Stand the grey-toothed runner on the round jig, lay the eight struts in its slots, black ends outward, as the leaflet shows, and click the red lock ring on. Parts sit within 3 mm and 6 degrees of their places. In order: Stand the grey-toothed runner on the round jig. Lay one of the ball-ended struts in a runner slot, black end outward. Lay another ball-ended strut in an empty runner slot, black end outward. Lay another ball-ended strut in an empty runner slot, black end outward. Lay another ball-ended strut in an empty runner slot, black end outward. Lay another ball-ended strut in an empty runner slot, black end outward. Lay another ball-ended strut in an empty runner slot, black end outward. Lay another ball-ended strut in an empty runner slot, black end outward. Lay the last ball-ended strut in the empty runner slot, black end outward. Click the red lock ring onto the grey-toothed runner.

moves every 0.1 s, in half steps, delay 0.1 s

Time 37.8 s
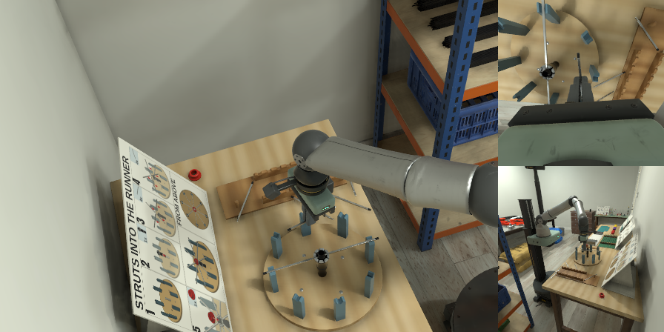C551 R499795448493600499451498587003e570705397

R508500464500464500500
R510500465501464498500
R510500465501464498500
R510500465501462498500
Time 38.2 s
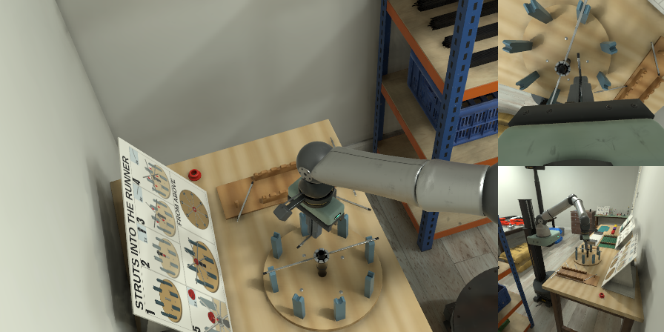C551 R501795440495600497429498570003e573702395

R509500467501462498500
R509500467500464500500
R508500464500464500500e514492491
R508500464501464498500e513496488
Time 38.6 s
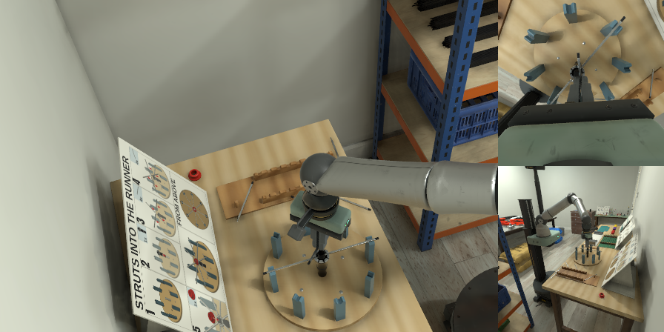C551 R503795432496600496412498547003e577699394

R508502464501464498500e514494493
R510500465500464500500e515490495
R510500465500464500500e513490494
R510500465501462498500
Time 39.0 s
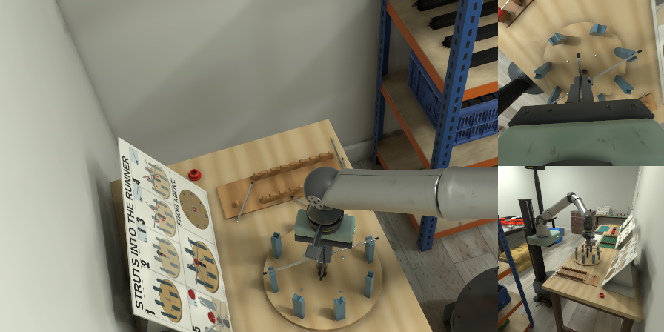C551 R505795424498600496402498520003e580698392

R510502465501462498500
R509502467501464498500
R509504467500466500500
R507506471500470500500
